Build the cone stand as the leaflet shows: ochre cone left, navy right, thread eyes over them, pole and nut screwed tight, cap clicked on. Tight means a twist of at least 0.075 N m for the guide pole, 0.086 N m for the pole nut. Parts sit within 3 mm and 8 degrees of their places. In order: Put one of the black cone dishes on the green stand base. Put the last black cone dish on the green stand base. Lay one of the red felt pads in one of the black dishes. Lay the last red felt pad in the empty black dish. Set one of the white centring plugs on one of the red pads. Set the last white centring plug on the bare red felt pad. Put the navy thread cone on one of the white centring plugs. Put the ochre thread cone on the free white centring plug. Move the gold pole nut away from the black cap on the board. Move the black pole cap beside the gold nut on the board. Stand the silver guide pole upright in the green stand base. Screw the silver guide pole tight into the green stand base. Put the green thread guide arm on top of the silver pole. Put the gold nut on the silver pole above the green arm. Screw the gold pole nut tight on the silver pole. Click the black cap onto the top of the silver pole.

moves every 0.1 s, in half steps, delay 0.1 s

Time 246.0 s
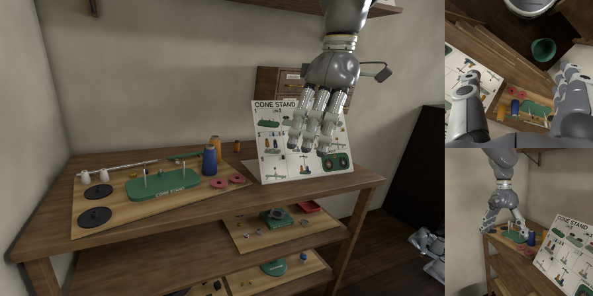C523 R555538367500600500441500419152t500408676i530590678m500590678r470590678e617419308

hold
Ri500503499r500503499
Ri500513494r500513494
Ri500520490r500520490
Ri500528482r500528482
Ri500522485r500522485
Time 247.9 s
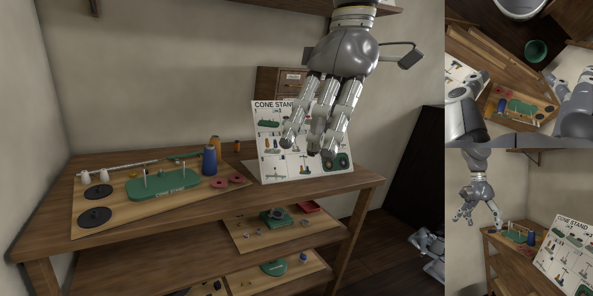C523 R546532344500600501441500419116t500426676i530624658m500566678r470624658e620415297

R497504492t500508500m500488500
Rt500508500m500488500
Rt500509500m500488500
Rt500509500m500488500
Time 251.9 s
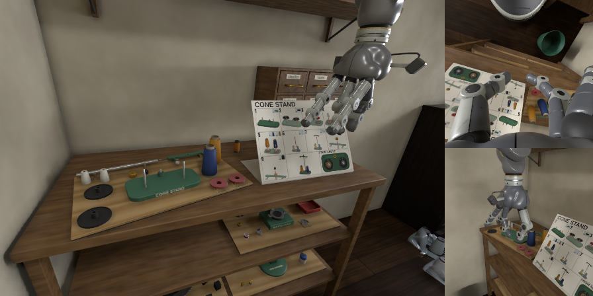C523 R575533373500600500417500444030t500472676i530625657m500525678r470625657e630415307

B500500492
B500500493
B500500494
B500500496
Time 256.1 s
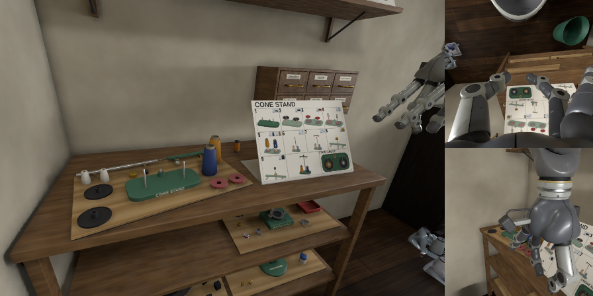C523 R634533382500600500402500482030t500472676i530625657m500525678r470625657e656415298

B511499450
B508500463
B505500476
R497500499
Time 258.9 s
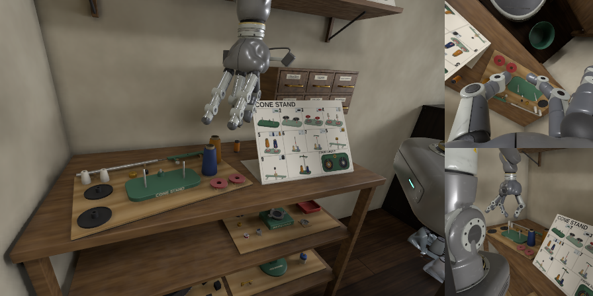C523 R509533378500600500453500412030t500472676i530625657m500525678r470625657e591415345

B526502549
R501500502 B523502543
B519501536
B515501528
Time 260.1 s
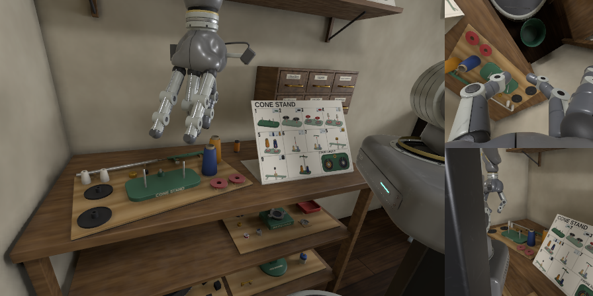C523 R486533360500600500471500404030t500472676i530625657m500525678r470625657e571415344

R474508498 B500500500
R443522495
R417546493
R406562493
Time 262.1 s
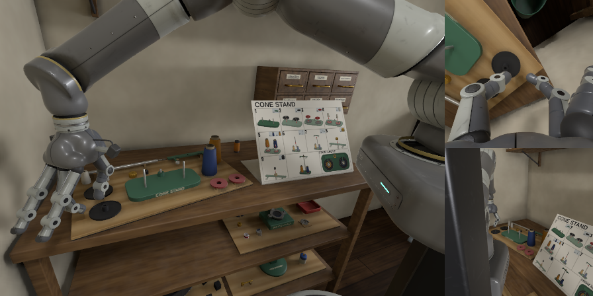C523 R421582355500600500472500404030t500472676i530625657m500525678r470625657e509469350

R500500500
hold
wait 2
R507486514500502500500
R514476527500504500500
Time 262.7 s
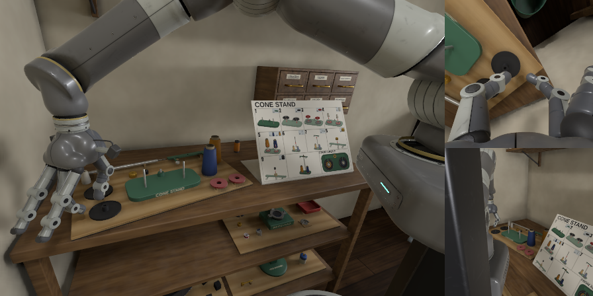C523 R421582354500600500472500404030t500472676i530625657m500525678r470625657e509469350

R516484533500506500500
R514502529500506500500
R509512520
R504512511
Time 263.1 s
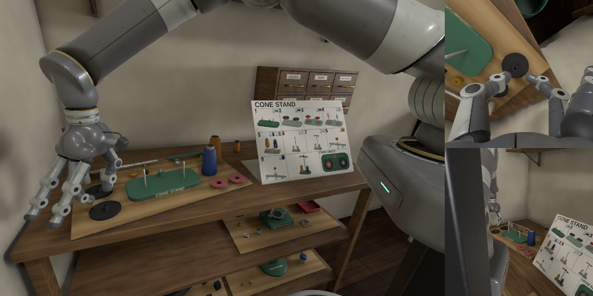C523 R424579361500600500468500405030t500472676i530625657m500525678r470625657e512465353

R501510504
R500508500
hold
hold
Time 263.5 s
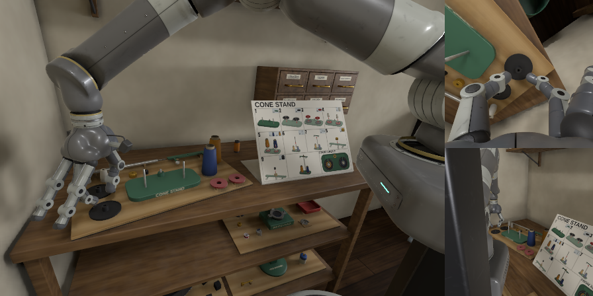C523 R424581362500600500468500405030t500472676i530625657m500525678r470625657e512466354

hold
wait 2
R500518500
R500536500t500504500m500495500
R500540500t500505500
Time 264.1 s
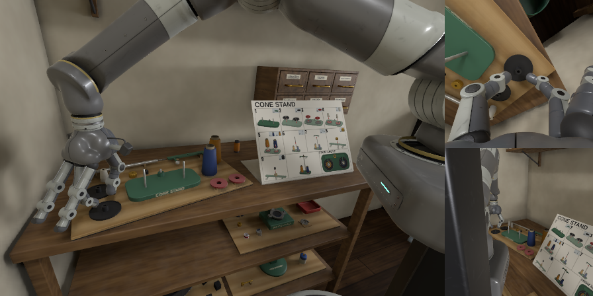C523 R425584362500600500468500405030t500472676i530625657m500525678r470625657e511467354

R500532500t500505500m500495500
R500518500t500505500m500494500
Rt500505500m500495500
Rt500505500m500495500
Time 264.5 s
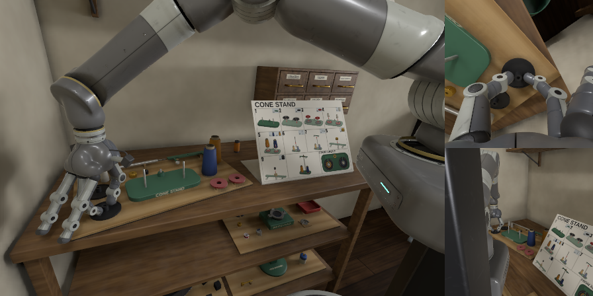C523 R424590362500600500468500405018t500478676i530625657m500519678r470625657e509471355

Rt500505500m500494500
Rt500501500m500498499
Rt500503498i500497502m500494497r500497502
Rt500505497i500493506m500490495r500493506
Ri500493506m500491496r500493506
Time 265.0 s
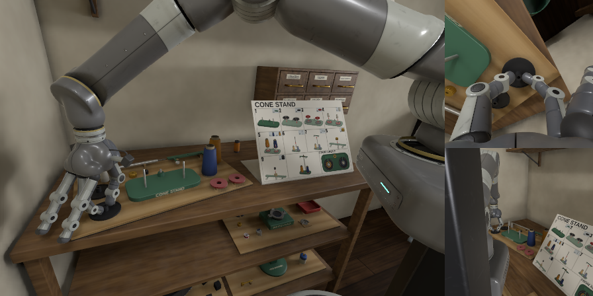C523 R424590362500600500468500405013t500480676i530624658m500516678r470624658e509470355

Rt500506498i500492506m500491497r500492506
Ri500492506r500492506
Ri500492506r500492506
Ri500492505r500492505
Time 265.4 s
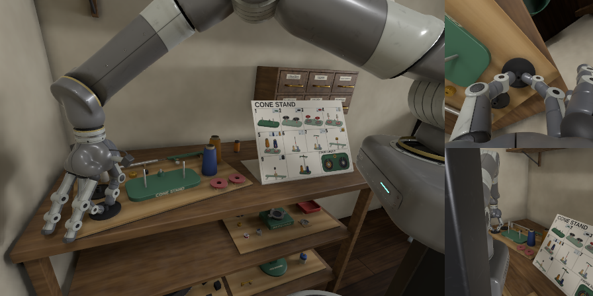C523 R424590362500600500468500405011t500481675i530615665m500515678r470615665e509470355

Ri500492505r500492505
Ri500492505r500492505
R500496500i500492505r500492505
R503472501i500492504r500492504
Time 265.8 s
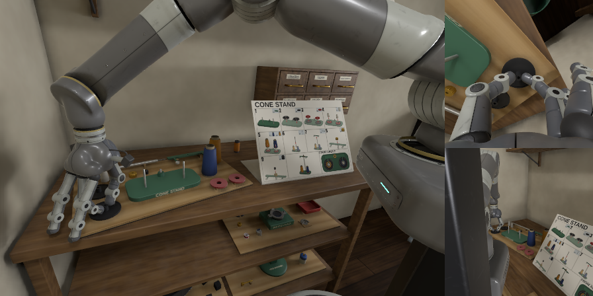C523 R424590362500600500468500405011t500481675i530606671m500515678r470606671e509470355

R506444506
R519424525
R532416544i500497501r500497501
R545426563
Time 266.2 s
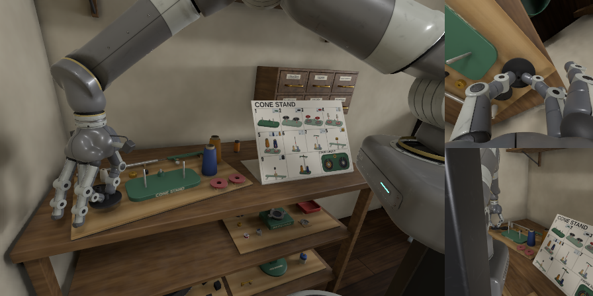C523 R426579364499600501468500405011t500481675i530598675m500515678r470598675e513463355

R555442572
R554462570
R547478562
R536500547
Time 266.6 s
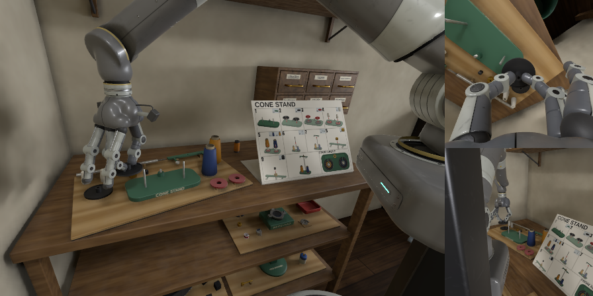C523 R437566379499600500468500405011t500481675i530595676m500515678r470595676e523451362

R524514532499500498500
R512520517
R504518505
R501512502
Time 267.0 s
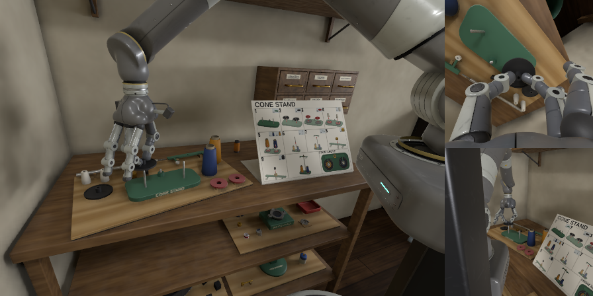C523 R443568386500600500468500405011t500481675i530595676m500515678r470595676e526449366

R500508500
hold
hold
hold
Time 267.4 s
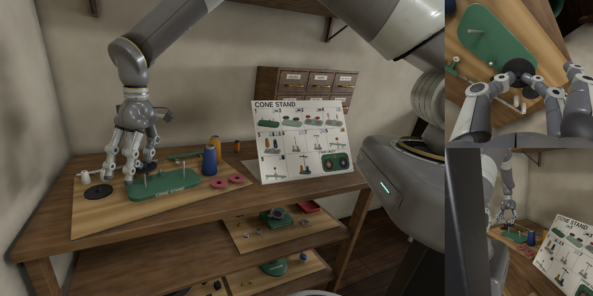C523 R443570386500600500468500405011t500481675i530595676m500515678r470595676e525450366

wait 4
R500504500499500498500
R500508500499500496500
R500510500
R500510500
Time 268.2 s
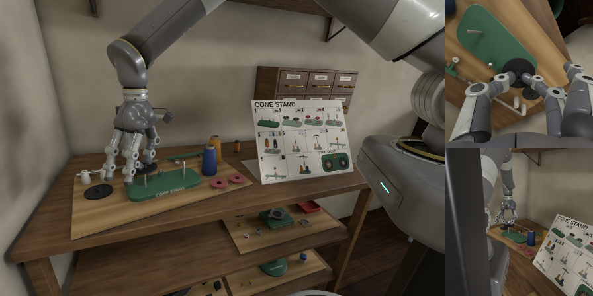C523 R443571386501600499468500405011t500481675i530595676m500515678r470595676e525451366

R500506500
hold
hold
hold
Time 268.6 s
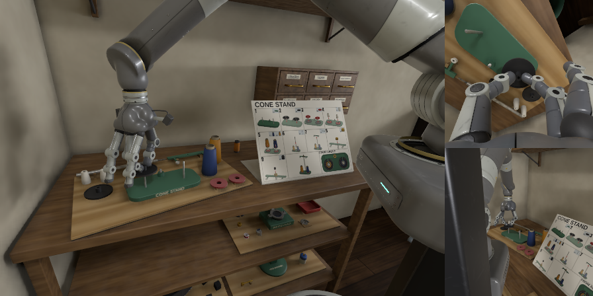C523 R443572386502600499468500405011t500481675i530595676m500515678r470595676e524452366

hold
R500514500
R500530500
R502544499
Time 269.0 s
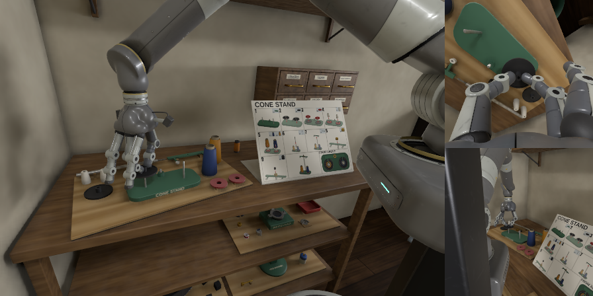C523 R443574386501600499468500405011t500481675i530595676m500515678r470595676e524453367

R502550499
R500546500
R500538500t500504499m500494498
R500520500500500500500t500501499m500498499
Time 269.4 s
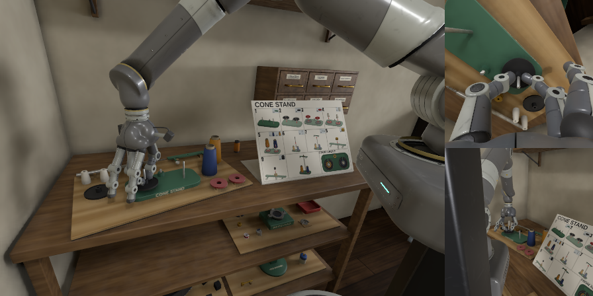C523 R443585386502600499468500405011t500481675i530595676m500515678r470595676e521458368

R500506500t500499500m500501500
R500500500t500498500m500502500
Rt500497500m500503500
Rt500495500m500504500
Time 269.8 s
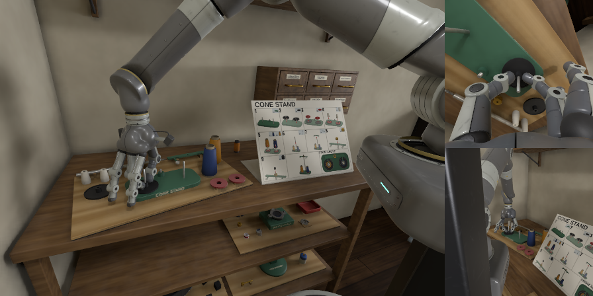C523 R443586386502600499468500405015t500479676i530595676m500517678r470595676e520459368

Rt500491500i500514493m500510500r500514493
Rt500493500i500517491r500517491
Ri500517490r500517490
Ri500515489r500515489
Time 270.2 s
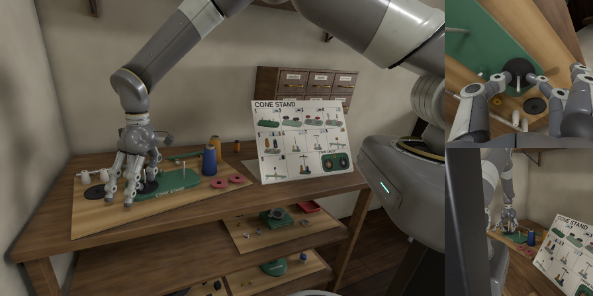C523 R443586386502600499468500405031t500472676i530608669m500526678r470608669e520459368

Rt500499500i500513490r500513490
Ri500510492r500510492
Ri500506495r500506495
R500496500
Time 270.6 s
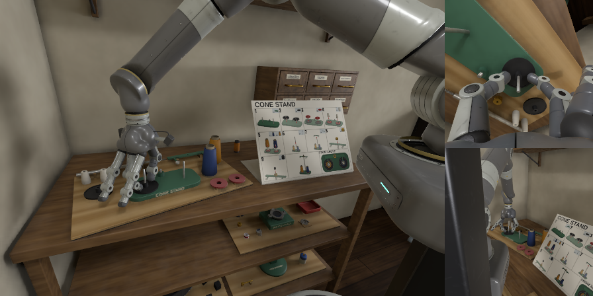C523 R443586386502600499468500405033t500471676i530623659m500528678r470623659e520459368

R494478502
R481458507500502500500m500499500
R448458520501506502500t500503500i500499501m500495499r500499501
R418470531501510504500t500501500i500501500m500498500r500501500
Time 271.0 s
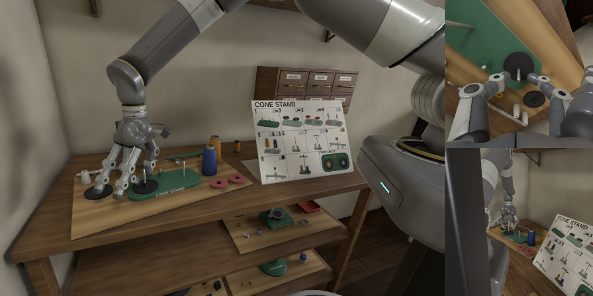C523 R440580388501600499467500406033t500471676i530624657m500527678r470624657e520458368

R410480534501510504500t500503500i500499501m500496499r500499501
R418484533501508504500t500500501i500501499m500501500r500501499
R425482535502504506500
R430476537502496512500t500499500
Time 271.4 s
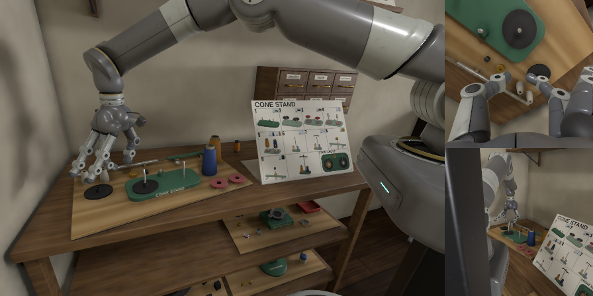C523 R421575395499600500461500408029t500473676i530623659m500524677r470623659e513473368

R437472537503490514500i500503497r500503497
R466484512503490514500
R496502476503490514500
R511506458505490513500
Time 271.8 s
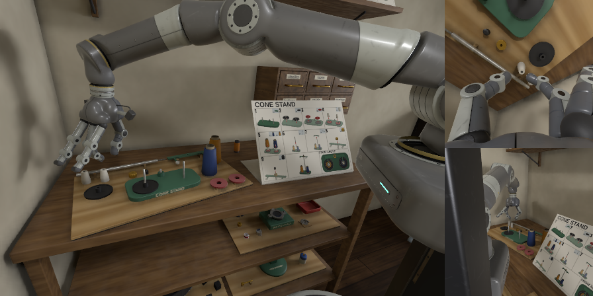C523 R411572399490599501467498406030t500472676i530622659m500525678r470622659e509484369

R509514448503498509500
R502530438503510503500
R496536440504514499500
R496528453502512499500
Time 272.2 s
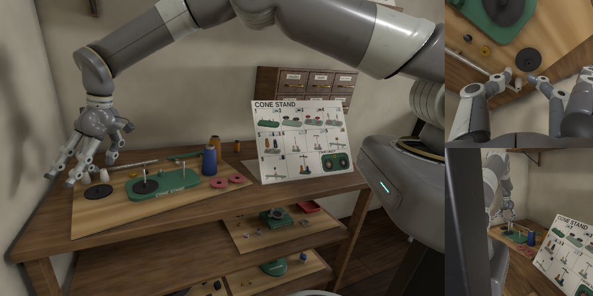C523 R412576387485599504465499406030t500472676i530622659m500526678r470622659e512472365

R497522473502508499500
R499516485500506500500
R497512491
R499508496500500500500
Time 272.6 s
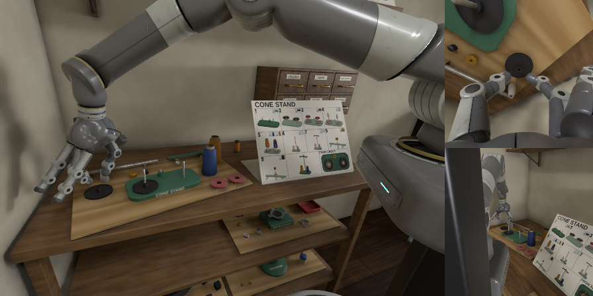C523 R411581382486599506459500409030t500472676i530622659m500526678r470622659e510473361

R500506500
R500502500
hold
hold
hold
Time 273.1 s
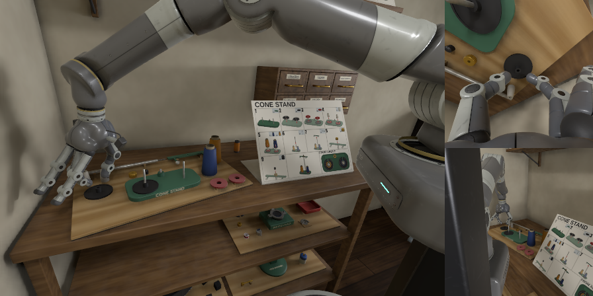C523 R411582381486599506459500409030t500472676i530622659m500526678r470622659e509474360

R498518501
R494534502t500504500i500502498m500497500r500502498
R494540502t500505500m500496500
R495532504
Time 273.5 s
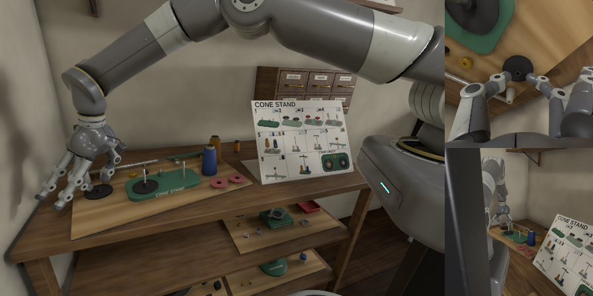C523 R410587382486599506459500409028t500473676i530622660m500525678r470622660e508477361

R499518503t500505500i500503497m500496500r500503497
Rt500505500m500496500
Rm500496500
Rt500505500m500496500
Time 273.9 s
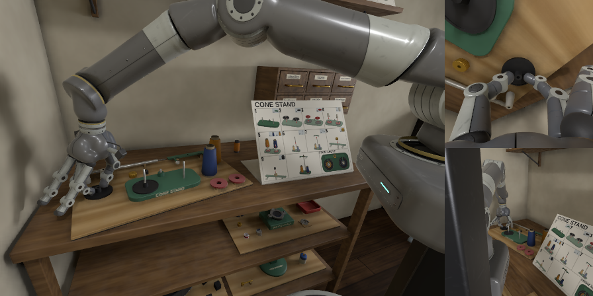C523 R410590382486599506459500409018t500479676i530621660m500520678r470621660e507480361

Rt500505500m500496500
Rm500496500
Rt500501500m500499500
Rt500503498i500502498m500494497r500502498
Rt500505497i500497503m500491496r500497503
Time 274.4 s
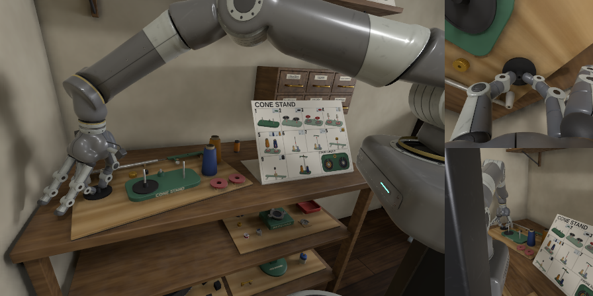C523 R410590382486599506459500409012t500482676i530621660m500518678r470621660e507480361

Rt500505498i500493505m500492497r500493505
Rt500506498i500492506m500492497r500492506
Ri500492506r500492506
Ri500492505r500492505
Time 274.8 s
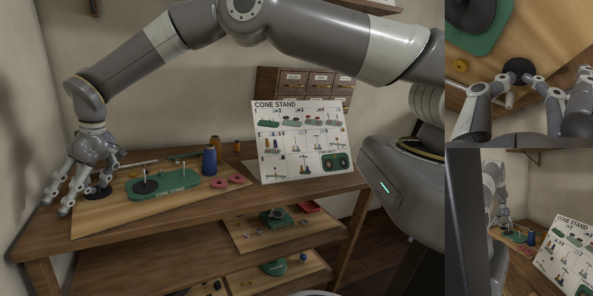C523 R410590382486599506459500409011t500482675i530614666m500516677r470614666e507480361

Ri500492505r500492505
R502494499i500496503r500496503
R506470498i500494503r500494503
R512440498
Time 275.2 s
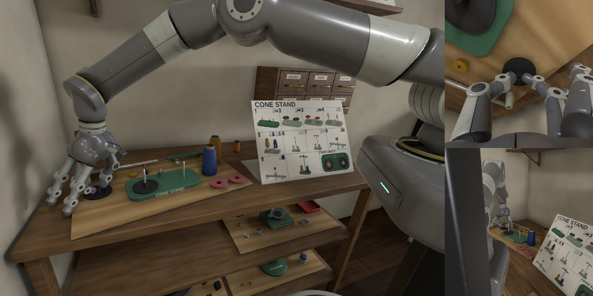C523 R410590382486599506459500409010t500483675i530606671m500516677r470606671e507480361

R530414502i500501499r500501499
R552406509499498498500
R577422522499496498500
R596448532499496498500
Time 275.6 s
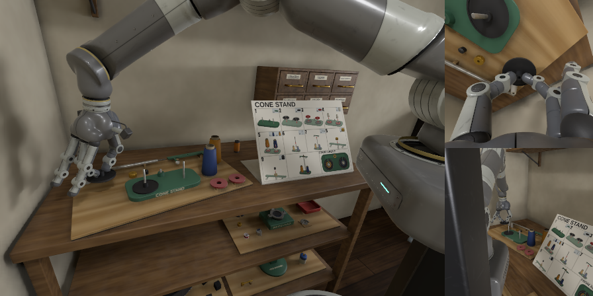C523 R416573383486599506460500408010t500483675i530601675m500516677r470600675e514464361

R607474539499494498500
R613492543499494498500
R615500544499494498500e565442517
R613500543499494498500
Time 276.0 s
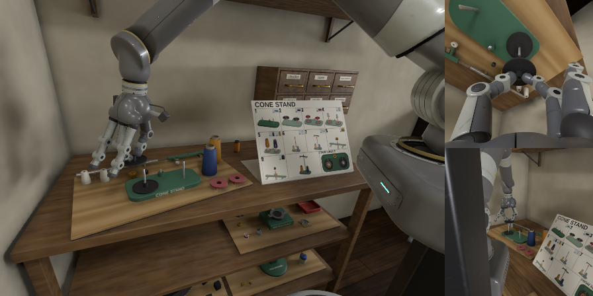C523 R439566390485599506464500407010t500483675i530603673m500516677r470603673e530445366

R605502540499494498500
R593504535499496498500
R573506527499498498500
R552508520499498498500
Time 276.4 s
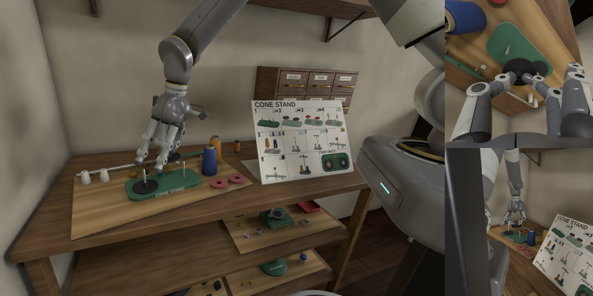C523 R462566399485599505468500405010t500483675i530603673m500516677r470603673e543435369

R530512513
R517514507
R508512504
R503508501
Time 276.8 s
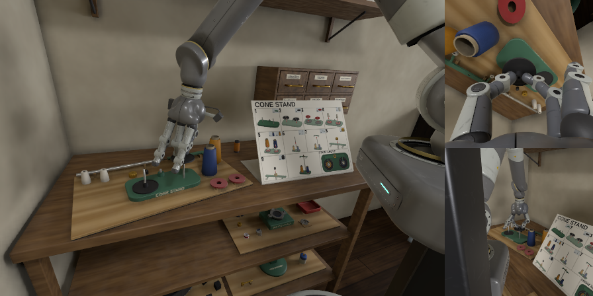C523 R470569402485599505469500405010t500483675i530603673m500516677r470603673e547434371

hold
hold
R500500500
hold
hold
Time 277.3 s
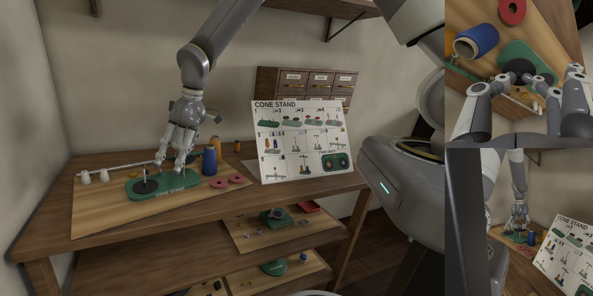C523 R470570402486599505469500405010t500483675i530603673m500516677r470603673e547434371

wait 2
R499504498502498499500
R497508499503498497500
R497510499
R498510501
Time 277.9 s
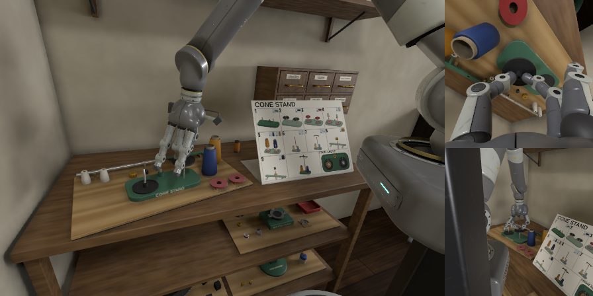C523 R470571402487599506470502405010t500483675i530603673m500516677r470603673e545435371

hold
hold
hold
hold
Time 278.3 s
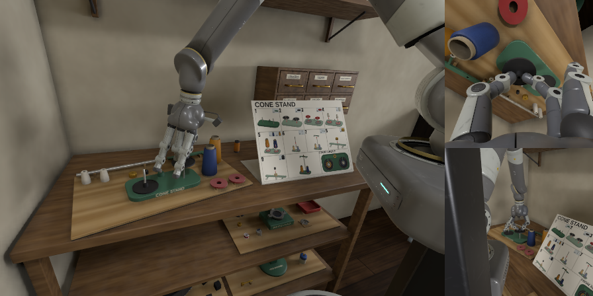C523 R470572402487599506470502405010t500483675i530603673m500516677r470603673e545435371

hold
R500514500
R500532500
R500546500
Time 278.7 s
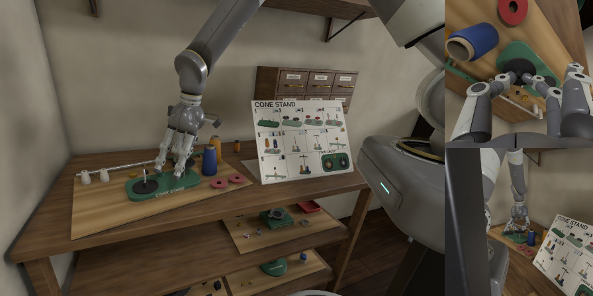C523 R470574402487599506470502405010t500483675i530603673m500516677r470603673e544436371

R500550500
R500546500
R500536500t500504499i500504498m500494498r500504498
R500520500t500501500i500501499m500498500r500501499
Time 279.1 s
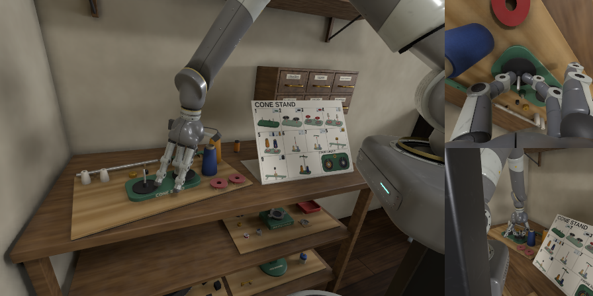C523 R470585402487599506470502405010t500483675i530603673m500516677r470603673e539441374

Rt500499500i500501500m500501500r500501500
R500500500t500498500i500499501m500502500r500499501
Rt500497500m500503500
Rt500496500m500504500
Rt500490500i500510494m500508500r500510494
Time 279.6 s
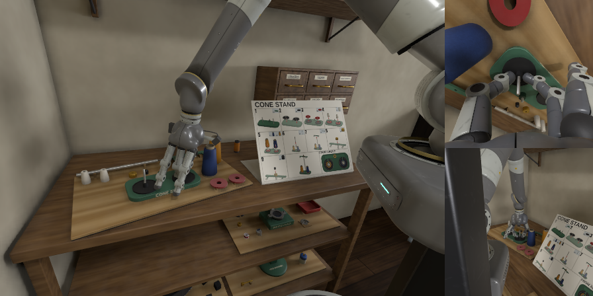C523 R470586402487599506470502405016t500480676i530604673m500519678r470604673e538442375

Ri500511492r500511492
Ri500516488m500506500r500516488
Ri500512491r500512491
Ri500510492r500510492
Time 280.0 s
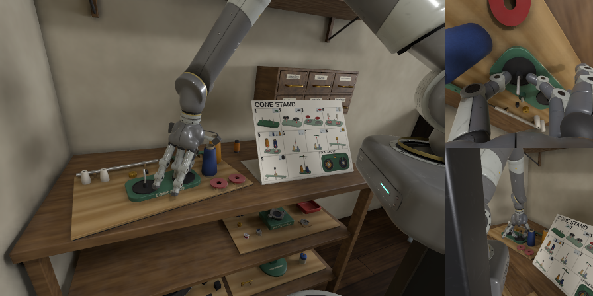C523 R470586402487599506470502405032t500471676i530616664m500526678r470616664e538442375

Ri500506495r500506495
Ri500503497r500503497
R500496500
R502472499i500502498r500502498
R502442499i500504497r500504497
